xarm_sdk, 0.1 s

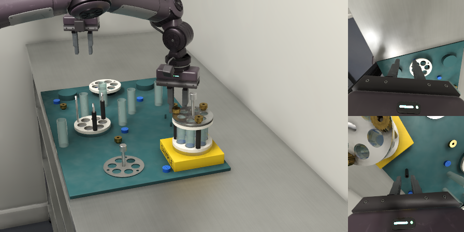R 626 -119 92, 0 0 -100, -86 51 0, 26. L 450 332 131, 0 -1 -100, 94 -34 0, 35. Base. Camera 173 -1420 748, 29 85 -44, 95 -32 0
right.set_servo_cartesian([626.5, -119.0, 92.2, -179.8, -0.2, -120.9])
right.set_gripper_position(197)
left.set_servo_cartesian([449.6, 331.5, 131.3, 179.9, 0.3, 70.0])
left.set_gripper_position(269)
base.move(0.0, 0.0, 0.0)

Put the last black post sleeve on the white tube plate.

right.set_servo_cartesian([625.7, -119.4, 86.5, -179.8, -0.2, -120.9])
left.set_servo_cartesian([449.5, 331.6, 131.2, 179.9, 0.4, 70.0])
base.move(0.0, 0.1, 0.0)
